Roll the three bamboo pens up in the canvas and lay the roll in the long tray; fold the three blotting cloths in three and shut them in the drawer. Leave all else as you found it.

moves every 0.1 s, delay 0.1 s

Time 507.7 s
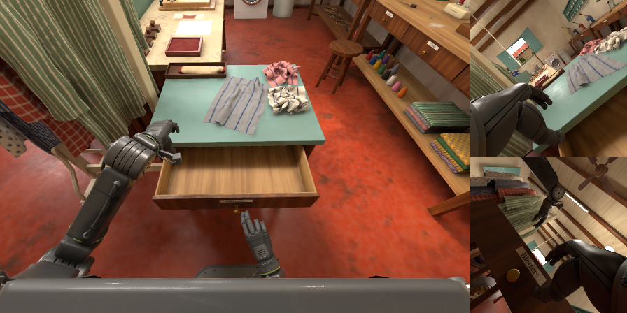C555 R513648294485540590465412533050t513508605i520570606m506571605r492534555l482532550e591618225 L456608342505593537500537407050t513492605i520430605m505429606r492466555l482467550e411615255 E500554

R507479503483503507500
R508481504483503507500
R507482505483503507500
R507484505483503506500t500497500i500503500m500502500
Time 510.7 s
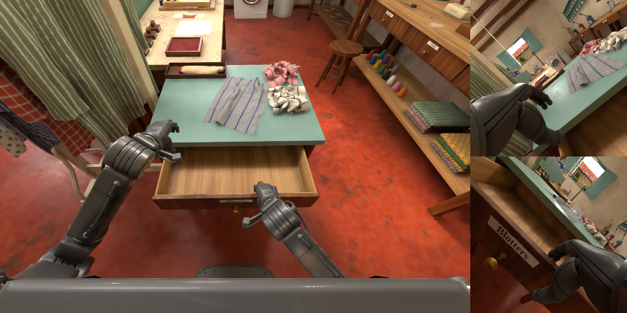C555 R523649312499599512490488599055t513506605i520573606m506573605r492534555l482532550e577624229 L456608342505593537500537407050t513492605i520430605m505429606r492466555l482467550e411615255 E500554

R500500492
R500499492
R500499492
R500499492
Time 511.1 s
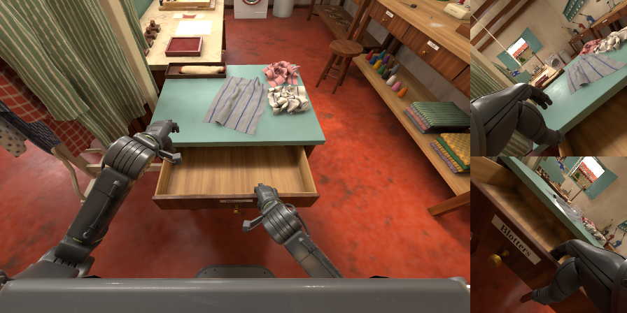C555 R523649310499599512490488599055t513506605i520573606m506573605r492534555l482532550e577624228 L456608342505593537500537407050t513492605i520430605m505429606r492466555l482467550e411615255 E500554

R500500492
R500500491i500497500
R500500490i500494500
R500499489i500492500m499494499
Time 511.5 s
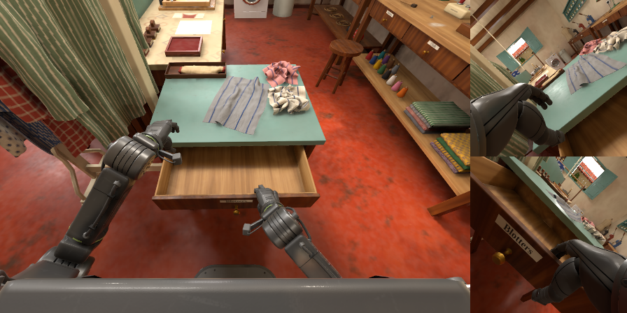C555 R523649308499599512490488599059t513506605i520578605m506577606r492534555l482532550e578623225 L456608342505593537500537407050t513492605i520430605m505429606r492466555l482467550e411615255 E500554

R500499488i500489501m499492500
R500499487i500486501m500489499r500499500
R500499486i500483501m500486499
R500499498i500479502m500483499
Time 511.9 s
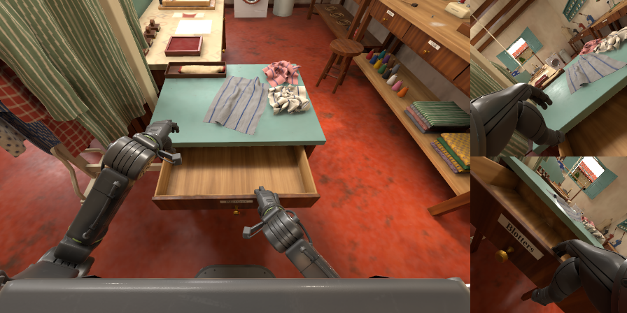C555 R523649305499599512491488599066t512505605i520585603m505583605r492534556l482532550e578623223 L456608341505593537500537407050t513492605i520430605m505429606r492466555l482467550e411615254 E500554

Ri499475502m500480499
Ri499473501m500478498
Ri499475500m500480497
Ri499475499m499480497
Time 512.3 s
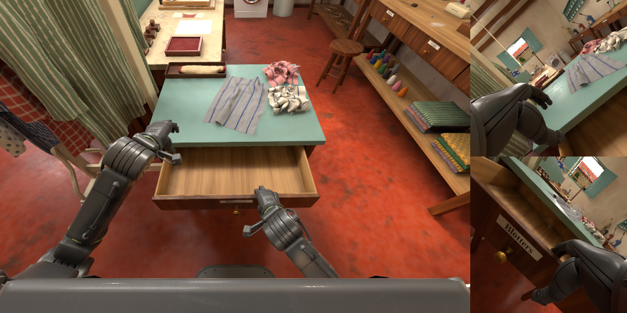C555 R523649306499599512491488599062t512505605i520581604m506579606r492533555l482532550e578623224 L456608341505593537500537407050t513492605i520430605m505429606r492466555l482467550e411615254 E500554

Ri499474499m499480496
Ri498474498m499480496
R502496492503498501500i498474498m500480496 L501498498
R506490493506497502500i498473498m500479496 L501498500499501500500
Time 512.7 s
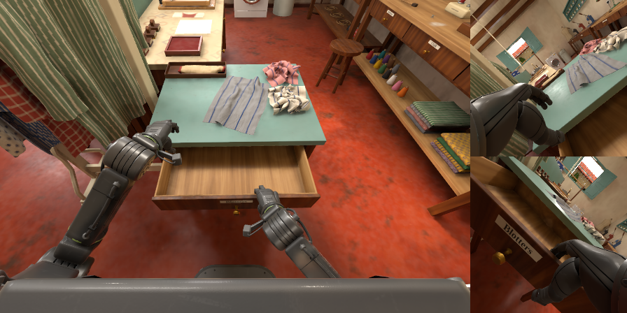C555 R523649306499599513491487599059t513505605i520578605m505577605r492533555l482532550e578623224 L456608341505593537500537407050t513492605i520430605m505429606r492466555l482467550e411615254 E500554

R510482495511495504500i498472498 L503497503498501501500
R514473498514494505500t500501500i499484500m499489498 L504496506497501501500t500499500i500502500m500503500
R516470501516493506500t500504500i499496500m499499499 L506496509497501501500t500496500i500505500m500505500
R518471506516494505500i500505500m500506500 L507498513497502501500e504494522
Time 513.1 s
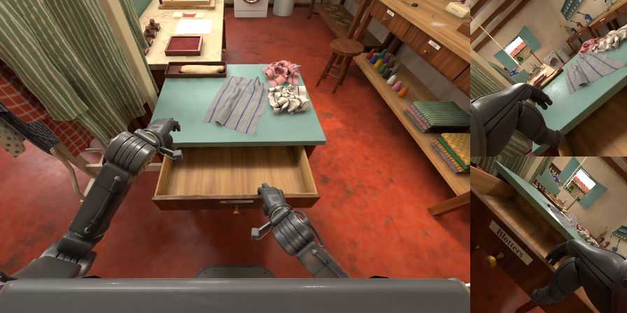C555 R526643307494597524486475596049t513506605i520568606m505567604r492533555l482532550e584621222 L457607343505594534499535406049t513491605i520430605m505430606r492466555l482467550e412614257 E500554

R517473518513497503500t500504500i500509500m500509501r500501500 L508501521495503502500t500496500e496486529
R517474529509501501500t500504500 L509504528494503502500t500496499i500502499m500503499e492479535
R517474537505504499500t500500499i500501500m500499500 L511506534493503502500t500500499i500501500m500501500e493473539
R518474541504505498500t500503500i500497500m500496500r500500499 L513508536492503502500t499500500e497472540
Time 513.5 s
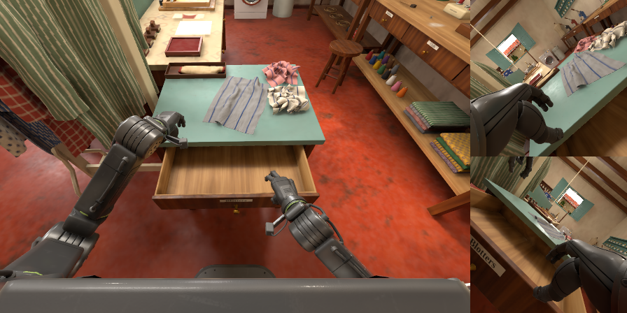C555 R532634315490592537484462591052t513510605i520575606m505576605r492534555l482532550e592617224 L459608351503596528496529404039t513486604i520435605m505435605r492466555l482467550e411610267 E500554

R516476545503506498500t500501500i500499500m500498500r500499500 L514508538492503502500t500501500i500499500m500499500e500470541
R512481546503506498500t500504500i500494500m500494500 L514509538492503502500t500498500i500502500m500503500e504471540
R505486547500507498500t500504500i500490500m500490500 L514509539493503501500i500501500m500501500e512477536
R499490547496508499500i500489500m500489500 L515509538494503501500t500494499i500503500m500503499r500500499l500500499e520484531
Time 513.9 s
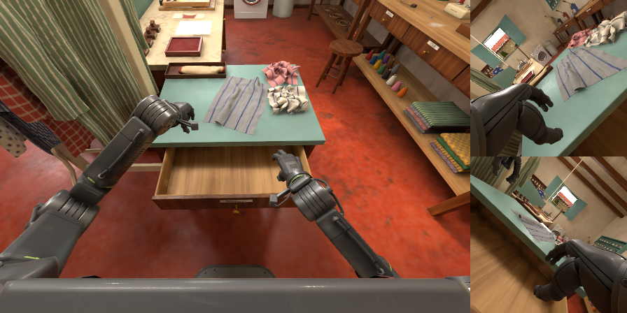C555 R537626331494591540490459591045t513513604i520571606m505571605r492533555l482532550e591619237 L464612364501598519492519402038t513486604i520436605m505436605r492466555l482467550e411600281 E500554

R492492548492509500500t500503500i500495500m500495500r500501500 L516509538494503501500t500497500i500503500m500503500r500500501l501500500
R487493550491509500500t499500500m500499500 L517510538494503501500t500497500i500502500r500499500
R482494550490509500500t500505499i500497499m500498499r500501499l500501499 L518510539494503500500t500500501m500501500r500500501l500500501
R479494550490509500500t500502500i500498500m500498500r499500500l500501500 L518511538494503500500t500498500i500501500m500501500
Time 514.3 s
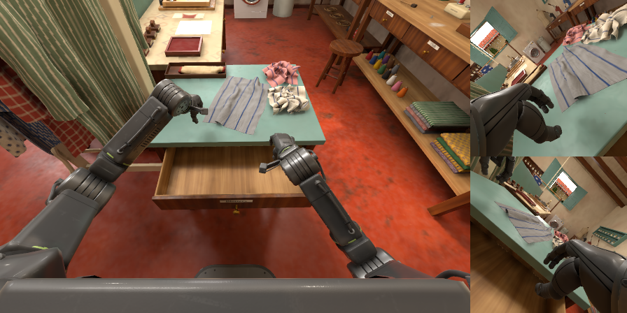C555 R534624348499595532499468595035t512516604i520563606m505563605r492534555l482532550e581621255 L469615378501599511488511401032t513482604i520438605m505439605r492466555l483467550e419595292 E500554

R477494549490509500500t500503500i500497500m500498500e448489552 L517511535495504501500t500500501m501500500
R477495548491509500500t500500501i500500501r500500501l500500501e427491540 L515511532495503501500
R478497543490509501500i500501500e414488529 L511512526495503501500t500501500
R478500538489510501500t500499500i500501500e416482525 L508513521495503500500
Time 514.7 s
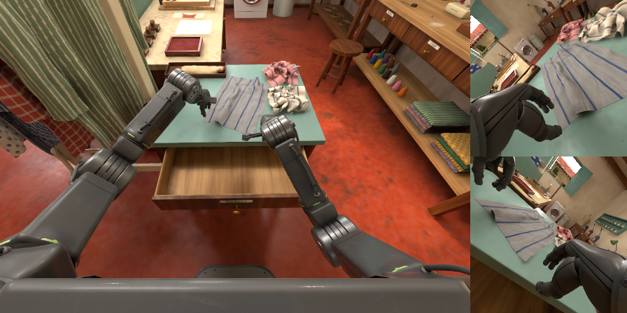C555 R527623365501598521510479597030t513518605i520561606m505561605r491534556l482533550e563618273 L474619390500600503484503401031t513482605i520439605m506439605r492466556l482467550e431589300 E500554

R479505532488511501500e431474526 L504514515m499500500
R481510528488512502500e450469527 L502514511499501500500
R485513522489511502500e468471524 L501513507
R489512516491509502500e482476521 L501511504
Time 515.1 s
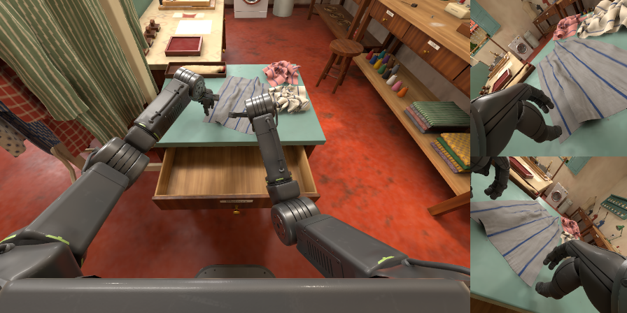C555 R520625376501600505523495597031t512517604i520561606m505561605r492534556l482533550e538610282 L476624395500600499482499402031t513483604i520439605m505439605r492466556l482467550e439585304 E500554

R494509508495506501500e492485514
hold
hold
hold
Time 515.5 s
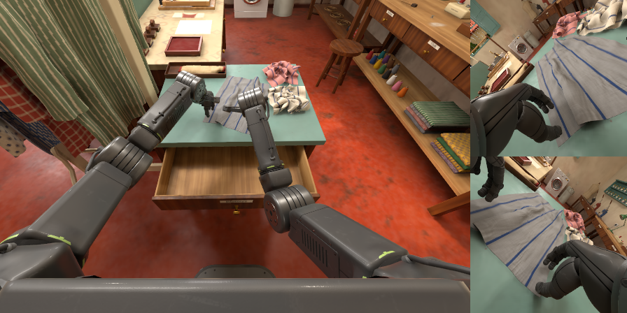C555 R517628379499600499529502596031t512517604i520561606m505561605r492534556l482533550e533604287 L476627396500600499482499402031t513483604i520439605m505439605r492466556l482467550e441585305 E500554

hold
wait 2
R501502500 L500502499
R501504501500501500500e506499504 L499506499
R502506501e509499505 L498508499
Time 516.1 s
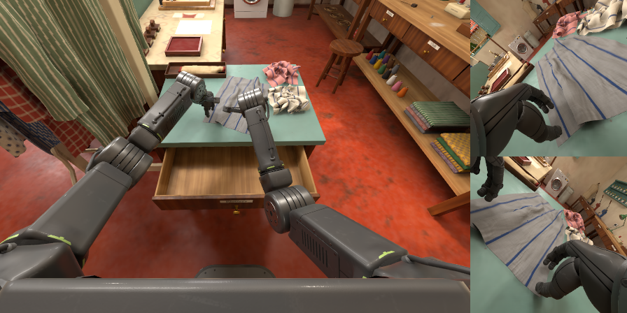C555 R517628379499600499529501596031t512517604i520561606m505561605r492534556l482533550e533604287 L476627396500600499482499402031t513483604i520439605m505439605r492466556l482467550e441585305 E500554

R502506502e510499505 L498509499
R502507501e509499504 L498508500
R502506501e508499504 L498508499500500501500
R502504500e506499503 L499505499
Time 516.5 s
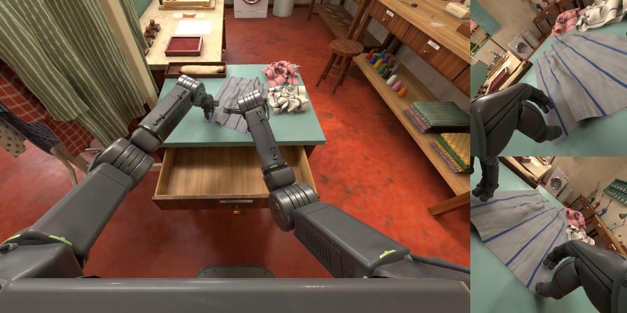C555 R518631380500600499530501595031t512517604i520561606m505561605r492534556l482533550e536604288 L475631396500600499482499402031t513483604i520439605m505439605r492466556l482467550e442586304 E500554

hold
L500499499500500500500
hold
hold
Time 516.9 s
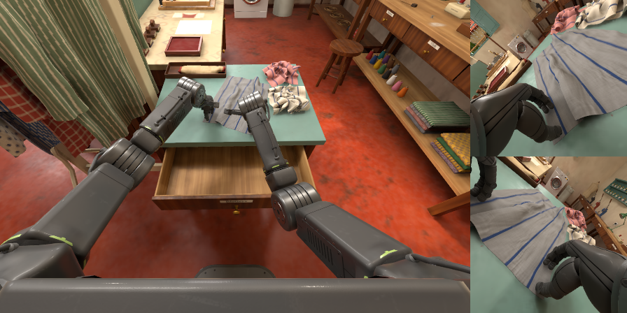C555 R518632380499600499530501595031t512517604i520561606m505561605r492534556l482533550e538605289 L475632397499600499482499402031t513483604i520439605m505439605r492466556l482467550e442586304 E500554

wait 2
R500500499 L501500498
R500501499 L501502498
R500503499 L501504498
R500503499 L500504499
R501504499 L500504499
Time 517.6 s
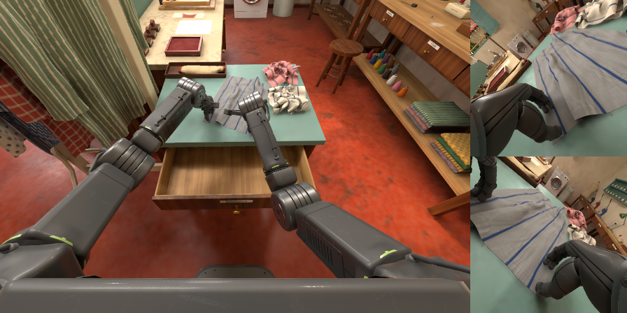C555 R518632380499600499530501595031t512517604i520561606m505561605r492534556l482533550e538605289 L475633396500600499482499402031t513483604i520439605m505439605r492466556l482467550e442586304 E500554

L500505499
Ri500499500 Li500499500m501499500
Lt500499500
hold
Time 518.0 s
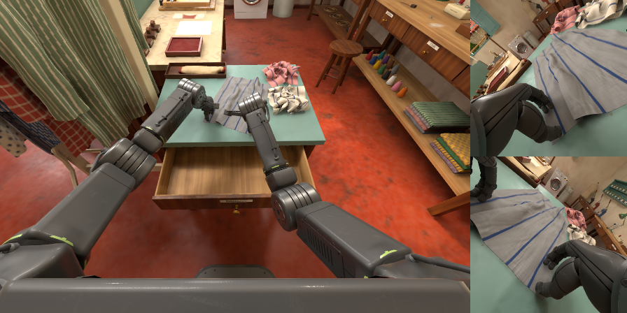C555 R518633381499600500530501595031t513518604i520562605m505561605r492534556l482533550e538605289 L475633397500600500482499402031t513483604i520439605m505439605r492466556l482467550e443586305 E500554

Rm500500501 L500504499
R500504499
Li501499501m500499501
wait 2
Rt500502500i500499500m500499500 Lt500498500i500501500m499500500
Rt501506499i500496499m500497499r500500499l500500499 Lt500494499i500503499m499503499r500500499l501500499
Rt501511498i500494499m500495499r500500497l500500498 Lt501489498i499505499m500505499r500500497l501500498
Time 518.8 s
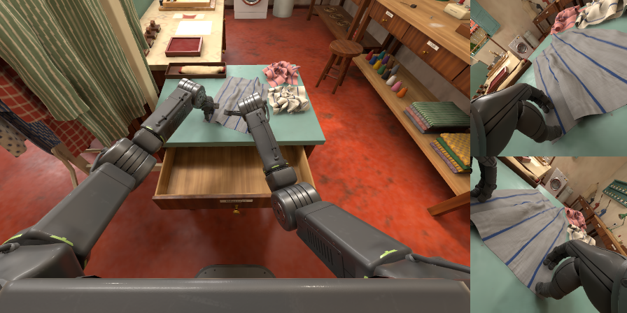C555 R518633381500600500530500595031t512518604i520561605m505561605r492534556l482533550e538605290 L475633397500600500482500402030t513482604i520440605m505439605r492466556l482467550e443586305 E500554

R501503499t501512498i500493499m500495499l501500498 Lt501488498i499506499m500506499
Rm500496499l501500498 Lt501490498l500500498
R501503499t500506498i499495499m500496499r500500498l501500498 Lt500494498i500505499m500504499r500500498l500500498
Rt500504499i499496499m500496499r500500498 Lt500496499r500500498
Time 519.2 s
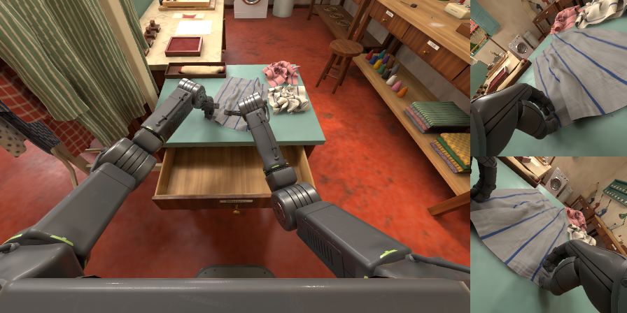C555 R518633381499600500530501595014t514529603i520556604m505555604r492534553l482533548e538605289 L475633397500600500482500402015t513472603i519445604m505445604r492467553l482467548e443586305 E500554

R500503498i500496500m500497500r500500498l500500498 Li500504500m500503500r500500498l500500498
Rt500502500i500497500m500498500r500500498l500500498 Lt500498500m500502500r500500498
R500503498t500502500i500497500m500498500r500500498 L500503498t500498500i500503500m500502500r500500498l500499498
Rt500503500m500498500r500500498l500500498 L500504498t500497500m500502500r500500498
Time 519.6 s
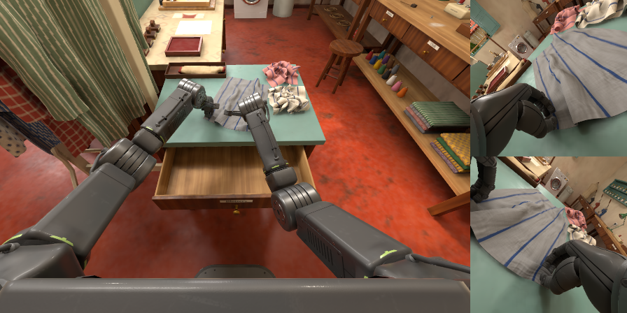C555 R518633381499600499530501595007t514532602i519552604m505552603r492534551l482533546e538605289 L475633397500600500482500402007t513468602i519449604m505448604r492467551l482467546e443586305 E500554

Ri500498500m500498500r500500498 Li500502500m500502500r500499498l500499498
Rt500503499i500498500m500498500r500501498l500501498 Lt500497500i500502500m500502500
R500504499i500498500m500498500 Lm500502500
Ri500498500m500498500 Lt500498499i500502500r499499499l500499499
Rt500502500r499501499l500501500 Lt500497499i500503500m500502500
hold
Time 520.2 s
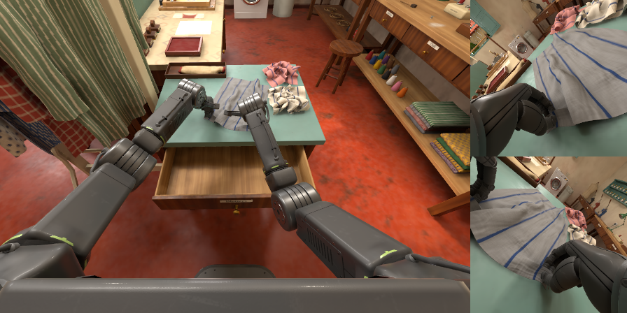C555 R518633381499600500530501595001t514535601i519548603m505548603r492535548l482534543e538605289 L475633397500600500482500402001t513465602i519451603m505451603r492466548l482465543e443586305 E500554

Ri500498501m500498500l500501500 L499504498r500499499
Rt500503499i500498500r500501499 Li500503500m500502500
Lt500496499r500499499
Rt500504499i500497500m500498500 Lm500502499
Lt500495499m500502499
Rt501511495i499494498m500494497r500500501 Lt501488495i499507498m499506497r500500501
R501504498t503521490i498489496m499490495 L500504498t502479490i498511496m499510495
Rt503521489i498489495m499490494 Lt502479489i498512495m499511495
R501503499t503521489m499490495 Lr500499499
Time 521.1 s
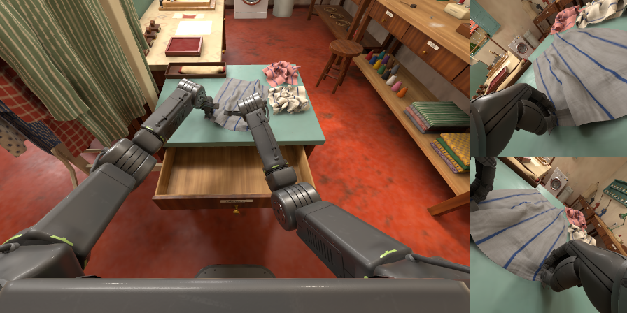C555 R518633381499600500530501595000t513535602i519546604m505546603r492536547l482535543e538605289 L475633397500600500482500402000t514465602i520453604m505453603r491464547l482465543e443586305 E500554

Rr500500499 Lt502478489i497513495
R500503499i498488495
Rt502521489 Lm500507497
Rm500491495 Lt502478488i498514494
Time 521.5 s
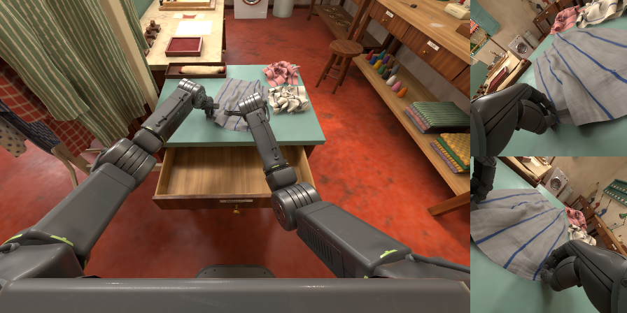C555 R518633381499600499530501595000t514536602i520546604m504544603r492536547l482535543e538605290 L475633397500600500482500402000t514464603i519453605m504458602r492463547l482465543e443586305 E500554

Lm501507496
Rt502522489 Lt502477488
hold
Rm501491495 Li495513495
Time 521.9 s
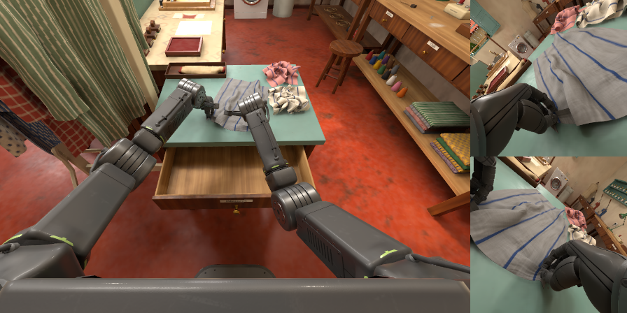C555 R518633381499600499530501595000t514536602i521546604m504544603r492536547l482535543e538605290 L475633397500600500482500402000t516464603i522454604m505459602r492463547l482465543e443586305 E500554

Rt502521489
R501502499500500499500t501519491i497489496m500492496 L500503498t500479489i495512495m499506497
R500500499501498499500t501518491e505501501 L500501498501499500500t500480491i496512496m499505498
R501496499502497499500t501517492i497490496m498492496e509502501 L499497498502498500500t500481491
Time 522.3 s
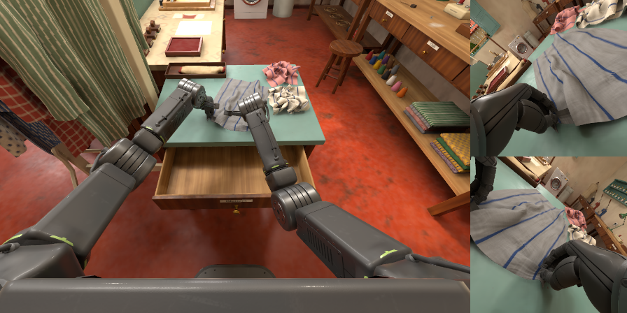C555 R518633381500600499530501595000t515537602i521546604m506544603r492536547l482535543e537605290 L475633397500600500482500402000t516464603i521454605m506459602r492463547l482465543e443586305 E500554

R501492499503496499500t501517492i497490496e512503501 L499492497503497500500
R502487498504495499500t501516492e513503500 L499487495504497500500t500481491
R502483498506493499500m500493497e515503500 L500483494506496499500
R503480498508492499500t501516493e520504499 L501480492508496499500
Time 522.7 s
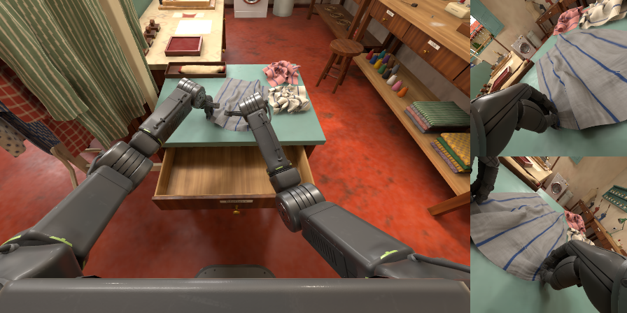C555 R518631380501600502527498596000t514536603i520546605m505544603r492536547l482535543e541606288 L475632396500600502484502401000t516465603i521454605m506459603r492463547l482465543e440588303 E500554

R505480500510491498500e525504499 L501479490510495499500t500481492
R508478502512490498500e531503501 L503478486512494499500
R510476504512490499500e531502501 L503476483513493499500
R513474505513489499500e532500502 L505474480513493499500
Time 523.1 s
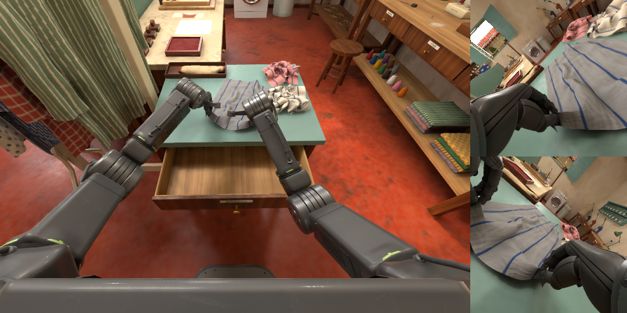C555 R520624381503599514516486598000t514536603i520546605m505544604r492536547l482535543e549608288 L475624394501599514491514401000t516464604i521454606m506459603r492463547l482465543e435592300 E500554

R514472506512490499500e533496503 L505472478512493499500m499506497
R514474506511490499500i498490496e534493505 L505474479511494499500
R512477506509492500500e532490506 L504478481509495499500
R509486504506495500500e524492505 L503485487506497500500
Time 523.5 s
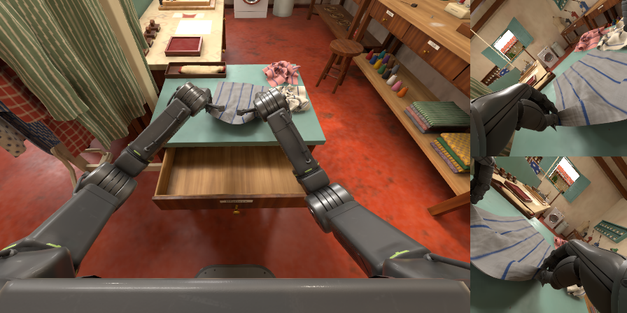C555 R524614384501596528503472596000t514536603i520546605m505544604r492536547l482535543e560607289 L476615388500596528499528404000t516464604i521454606m506459603r492463547l482465543e430596295 E500554

R505492502
R502498500501499500500
hold
R500499499
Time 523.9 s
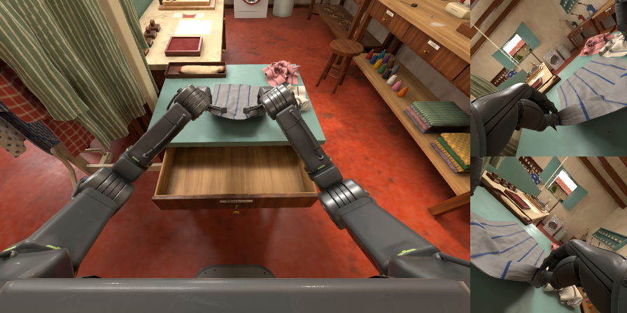C555 R526611385500594533499467594000t515536603i521546605m505544604r492536547l482535543e567605290 L477611385499594533501533406000t516464604i521454606m506459603r492463547l482465543e428598294 E500554

hold
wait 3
R500496499e499496500 L500496498e501496500
R500490499e499490500 L500490498e501490500
R500482499e499482500 L500482499e501482500
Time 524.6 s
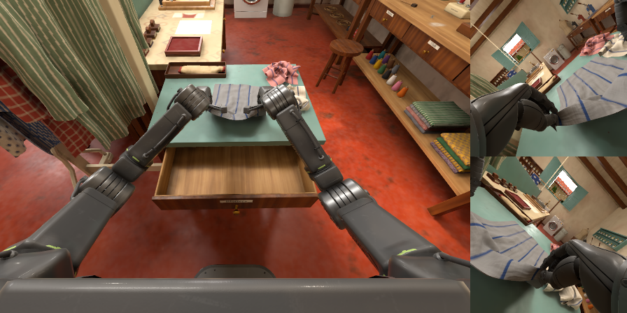C555 R526611385500594533499467594000t515536603i521546605m505544604r492536547l482535543e567605290 L477611385499594533501533406000t516464604i521454606m506459603r492463547l482465543e429598294 E500554

R500475499e500476501 L500475499e501476501
R500469499e500472502 L500468499e501472502
R500468499e500471502 L500467499e501471502
R500468499e499471502 L500468499e501471502
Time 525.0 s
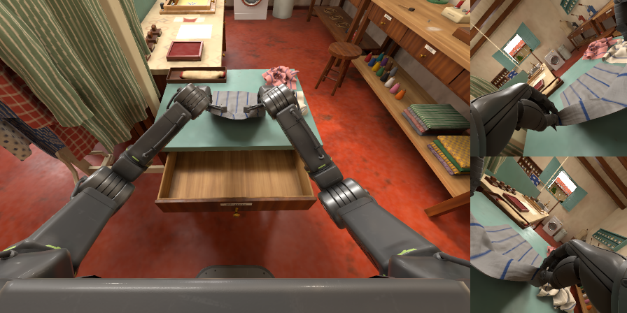C555 R526610385500594533499467594000t515536603i521546605m505544604r492536547l482535543e567604290 L477610385499594533501533406000t516464604i521454606m506459603r492463547l482465543e429598294 E500554

R500471499e499472501 L500472499e501473501
R500472499e499473501 L500473499e501473501
R500473499e500474501 L500474499e501474500
R500475499e500474500 L500475499e501475500
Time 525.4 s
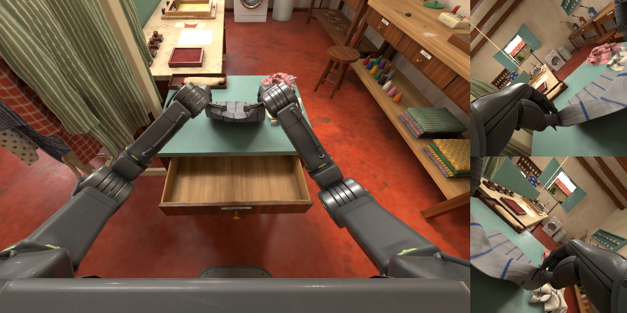C555 R526609385500594533499467594000t515536603i521546605m505544604r492536547l482535543e567605291 L477609385499594533501533406000t516464604i521454606m506459603r492463547l482465543e429598294 E500554

R500474499e500474500 L500474498e501474500
R500474498e499474500 L500473498e501474500
R500473498e499474500 L500473499e501473501
R500474498e499474500 L500475499e501474501
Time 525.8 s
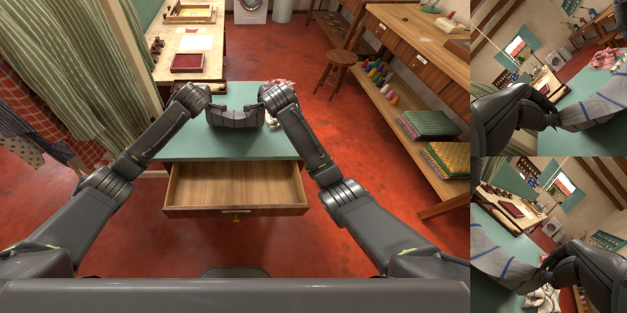C555 R526609385500594533499467594000t515536603i521546605m505544604r492536547l482535543e567605291 L477609384499594533501533406000t516464604i521454606m506459603r492463547l482465543e429598294 E500554

R500475499e500474501 L500475499e501474500
R500478499e500475500 L500478499e501475499
R501484499e500479499 L500483499e501480499
R501491499 Le501488499
